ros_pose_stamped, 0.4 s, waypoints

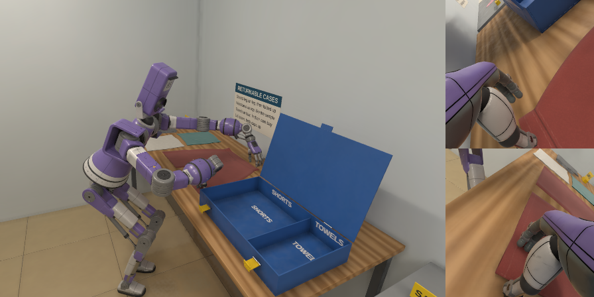R 437 -91 16, 0 1 -100, -57 82 0, 60, tips 15 9 125, 21 85 125, 4 84 125, -12 85 122. L 717 245 54, 9 4 -100, -57 82 -2, 62, tips 15 -9 125, 20 -85 126, 4 -85 125, -12 -85 121. Base. Camera 645 -1413 789, -7 93 -37, 99 10 6
right_pose: {position: {x: 0.4375, y: -0.0905, z: 0.0156}, orientation: {x: -0.301, y: 0.954, z: 0.003, w: 0.000}}
right_gripper: {position: 0.0602}
right_thumb: {thumb_x: 0.0150, thumb_y: 0.0093, thumb_z: 0.1248}
right_index: {index_x: 0.0207, index_y: 0.0846, index_z: 0.1254}
right_middle: {middle_x: 0.0041, middle_y: 0.0844, middle_z: 0.1252}
right_ring: {ring_x: -0.0122, ring_y: 0.0851, ring_z: 0.1215}
left_pose: {position: {x: 0.7169, y: 0.2447, z: 0.0536}, orientation: {x: -0.301, y: 0.953, z: 0.005, w: 0.047}}
left_gripper: {position: 0.0616}
left_thumb: {thumb_x: 0.0155, thumb_y: -0.0085, thumb_z: 0.1246}
left_index: {index_x: 0.0205, index_y: -0.0853, index_z: 0.1259}
left_middle: {middle_x: 0.0043, middle_y: -0.0849, middle_z: 0.1252}
left_ring: {ring_x: -0.0121, ring_y: -0.0851, ring_z: 0.1214}
base: {forward: 0.0000, left: 0.0000, turn_left: 0.000}

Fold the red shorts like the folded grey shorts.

right_pose: {position: {x: 0.4373, y: -0.0912, z: 0.0126}, orientation: {x: -0.301, y: 0.954, z: -0.002, w: -0.001}}
right_gripper: {position: 0.0612}
right_thumb: {thumb_x: 0.0152, thumb_y: 0.0092, thumb_z: 0.1248}
right_index: {index_x: 0.0202, index_y: 0.0846, index_z: 0.1254}
right_middle: {middle_x: 0.0046, middle_y: 0.0857, middle_z: 0.1259}
right_ring: {ring_x: -0.0122, ring_y: 0.0847, ring_z: 0.1215}
left_pose: {position: {x: 0.7174, y: 0.2449, z: 0.0216}, orientation: {x: -0.301, y: 0.953, z: 0.005, w: 0.046}}
left_thumb: {thumb_x: 0.0154, thumb_y: -0.0083, thumb_z: 0.1246}
left_index: {index_x: 0.0205, index_y: -0.0852, index_z: 0.1259}
left_middle: {middle_x: 0.0042, middle_y: -0.0849, middle_z: 0.1252}
left_ring: {ring_x: -0.0121, ring_y: -0.0849, ring_z: 0.1214}
base: {forward: 0.0000, left: -0.0002, turn_left: 0.000}
